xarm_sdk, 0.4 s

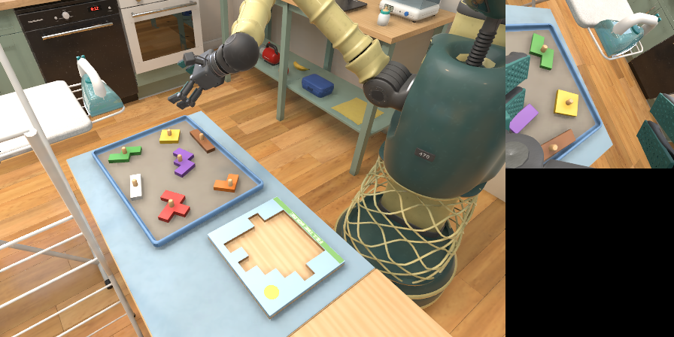R 680 -582 256, 26 -79 -56, -77 -52 38, 112. Base. Camera 1201 143 732, -56 -49 -67, -66 75 0
arm.set_servo_cartesian([679.8, -581.9, 256.0, 146.1, -47.7, -29.7])
arm.set_gripper_position(849)
base.move(0.0, 0.0, 0.0)

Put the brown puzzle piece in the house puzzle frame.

arm.set_servo_cartesian([669.9, -583.0, 238.2, 153.1, -40.4, -28.9])
base.move(-0.1, 0.0, 0.0)
